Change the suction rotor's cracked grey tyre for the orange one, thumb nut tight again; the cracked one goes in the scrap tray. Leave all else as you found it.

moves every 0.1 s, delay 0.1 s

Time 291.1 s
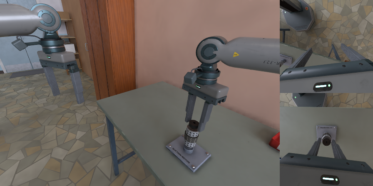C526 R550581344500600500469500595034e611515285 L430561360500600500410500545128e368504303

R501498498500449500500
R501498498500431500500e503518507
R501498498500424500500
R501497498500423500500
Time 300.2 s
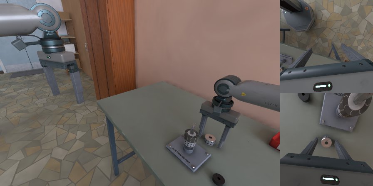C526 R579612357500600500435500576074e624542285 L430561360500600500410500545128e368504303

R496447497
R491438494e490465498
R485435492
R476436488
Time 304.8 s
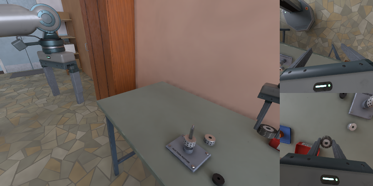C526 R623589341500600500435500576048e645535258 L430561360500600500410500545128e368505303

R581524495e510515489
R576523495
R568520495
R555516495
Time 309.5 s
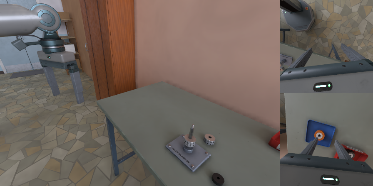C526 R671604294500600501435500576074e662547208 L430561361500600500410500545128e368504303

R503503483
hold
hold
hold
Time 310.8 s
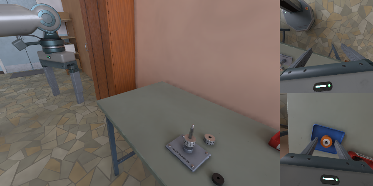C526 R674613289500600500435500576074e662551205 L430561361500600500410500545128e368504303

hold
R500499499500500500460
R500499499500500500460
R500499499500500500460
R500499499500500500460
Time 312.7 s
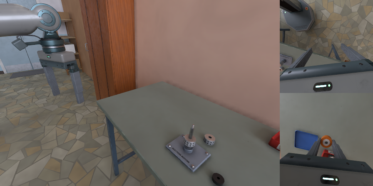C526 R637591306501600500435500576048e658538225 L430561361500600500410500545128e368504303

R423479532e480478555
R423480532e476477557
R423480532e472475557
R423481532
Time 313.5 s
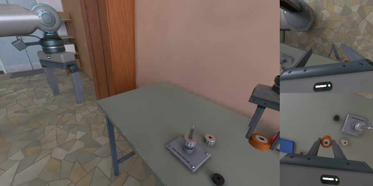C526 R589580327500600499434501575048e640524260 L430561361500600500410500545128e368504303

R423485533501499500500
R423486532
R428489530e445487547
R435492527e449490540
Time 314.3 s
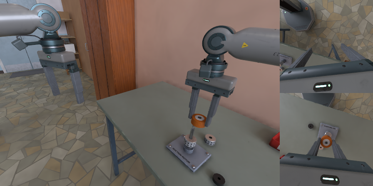C526 R551575343500600500432500574048e612517285 L430561360500600500410500545128e368504303

hold
R499500499
hold
hold
hold
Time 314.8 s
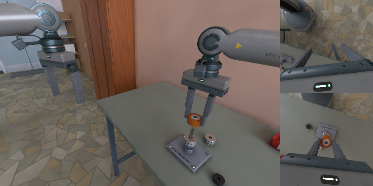C526 R550575344500600500432500574048e611517286 L430561360500600500410500545128e368504303

hold
R501499498
hold
R501499498
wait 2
R501502499500501500500
R501505499500502500500
R501509499
R501511498
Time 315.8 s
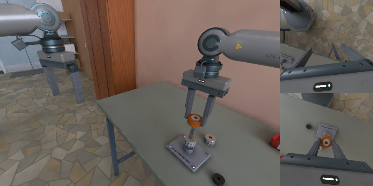C526 R550576344500600500433500574048e612518286 L430561360500600500410500545128e368504303

R501513498
R500514498
R500516499
R500517499
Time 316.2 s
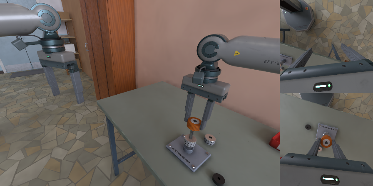C526 R550581344500600500434500575048e613520286 L430561360500600500410500545128e368504303

R500520499
R501523498
R501525498
R500525498
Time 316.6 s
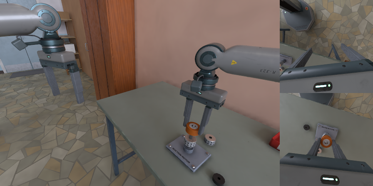C526 R550587344500600500434500575048e614524287 L430561360500600500410500545128e368504303

R500520499
R500514499
hold
R500504498
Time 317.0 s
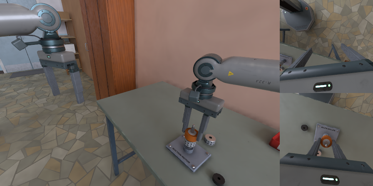C526 R550594344500600500434500575048e614527288 L430561360500600500410500545128e368504303

hold
hold
R501499499500500500520
R501496499
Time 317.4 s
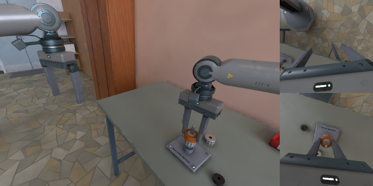C526 R550594344500600500434500575048e614527288 L430561360500600500410500545128e368504303

R501488499
R500478499e495486498
R501462498
R503449499
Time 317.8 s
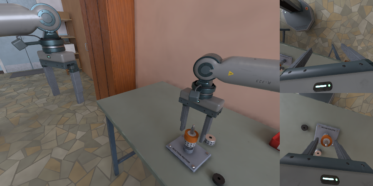C526 R550591344500600500434500575068e614524287 L430561360500600500410500545128e368504303

R514447504
R527456510
R541478516
R550500521
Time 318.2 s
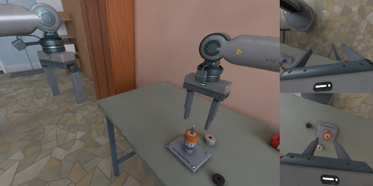C526 R555576346500600500434500575068e614518285 L430561360500600500410500545128e368504303

R553522522
R550537520
R543548517e517531500
R535554513e514530501
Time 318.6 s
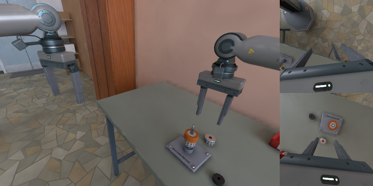C526 R570582353499600500434500575068e620526284 L430561360500600500410500545128e368504303

R525556509
R517552506
R510541503
R505529501
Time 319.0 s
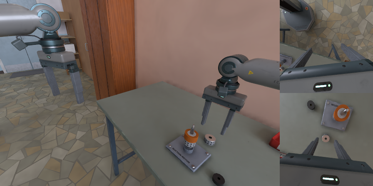C526 R578600356500600500434500575068e623535284 L430561360500600500410500545128e368504303

R502517499
hold
hold
hold
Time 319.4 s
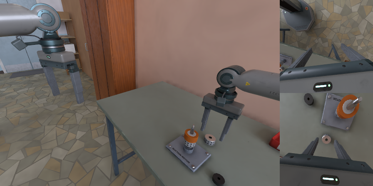C526 R579605357500600500434500575068e624537284 L430561360500600500410500545128e368504303

hold
hold
R501505499
R500511499
R500519499
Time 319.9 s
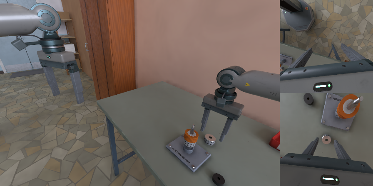C526 R579606357500600500434500575068e624538284 L430561360500600500410500545128e368504303

R500524499
R501522499
R501517499
R501510498
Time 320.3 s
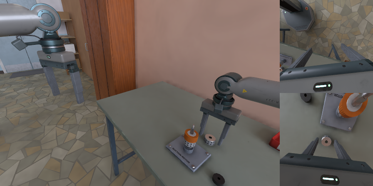C526 R579613357500600500434500575068e624542285 L430561360500600500410500545128e368504303

hold
hold
hold
R500499499
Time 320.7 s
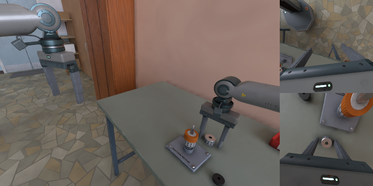C526 R579615357500600500434500575068e625543285 L430561360500600500410500545128e368504303

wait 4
R500498499
hold
hold
R500499499500500500460
R500499499500500500460
R500499499500500500460
R500499499500500500490
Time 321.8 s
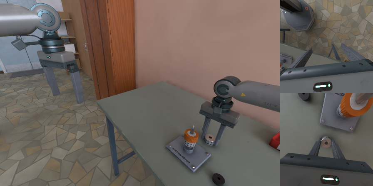C526 R579615357500600500434500575042e624543285 L430561360500600500410500545128e368504303

R500494499500500500490
R500485499500500500490
R500469498
R499452498
R494440495
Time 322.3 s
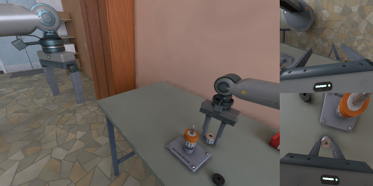C526 R578610357500600500434500575042e624539284 L430561360500600500410500545128e368504303

R486434492e488463498
R475435487
R466439484
R458445480
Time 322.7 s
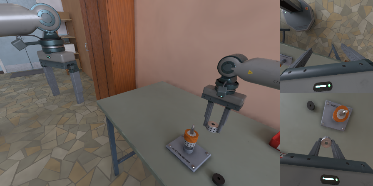C526 R574590355500600500434500575042e620527284 L430561360500600500410500545128e368504303

R453451477
R450462476
R451476476
R458491479
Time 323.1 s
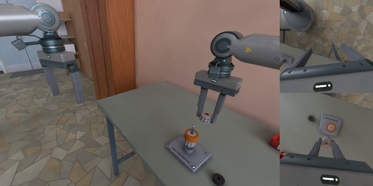C526 R559576348500600500434500575042e614518285 L430561360500600500410500545128e368504303

R472503485
R485508491e495500504
hold
hold
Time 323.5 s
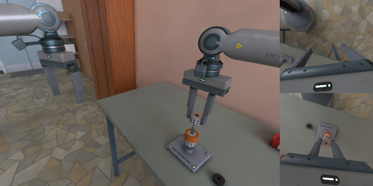C526 R550576344500600500434500575042e612517286 L430561360500600500410500545128e368504303

hold
hold
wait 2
R501503499500498500500
R501506499
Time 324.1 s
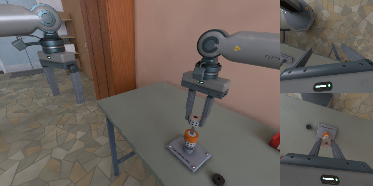C526 R550577344500600500434500575042e611518286 L430561360500600500410500545128e368504303

R501510499500498500500
R501511499
R500513498
R500514498
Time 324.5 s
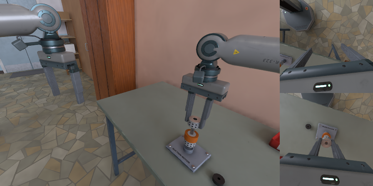C526 R550580344500600500432500573042e612520286 L430561360500600500410500545128e368504303

R500516498
R500517499
R501516499
R501514499
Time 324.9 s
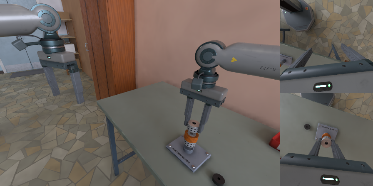C526 R550585344500600500432500573042e613523287 L430561360500600500410500545128e368504303

R501511499
R500509499
R500506499
hold
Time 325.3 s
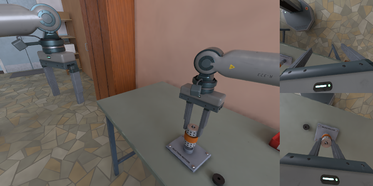C526 R550589344500600499432500573042e613525288 L430561360500600500410500545128e368504303

hold
R501500499500500500518
R501498499
R501490499
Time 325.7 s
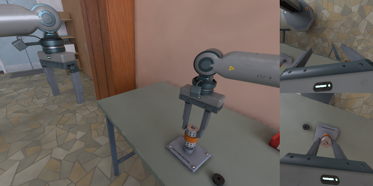C526 R550590344500600499432500573060e613525288 L430561360500600500410500545128e368504303

R500479498
R502464494
R505456488e500476488
R513461474
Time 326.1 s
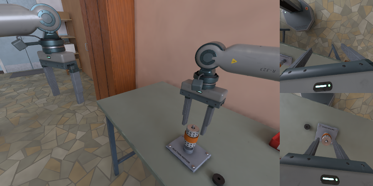C526 R550581343500600500432500573060e613520286 L430561360500600500410500545128e368504303

R520474461
R526496451
R527516448
R526532451500500500500
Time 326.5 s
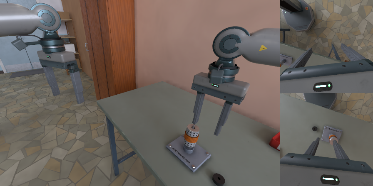C526 R557577331500600500432500573060e623517277 L430561360500600500410500545128e368504303

R523544455e536522475
R519552462e531526481
R516557469e526529486
R511555477
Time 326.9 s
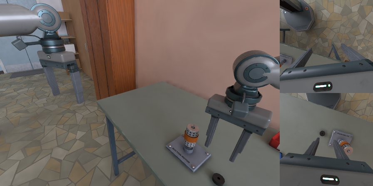C526 R563592318500600501432500573060e633524270 L430561361500600500410500545128e368504303

R507552484
R504540490
R502528494
R501516496
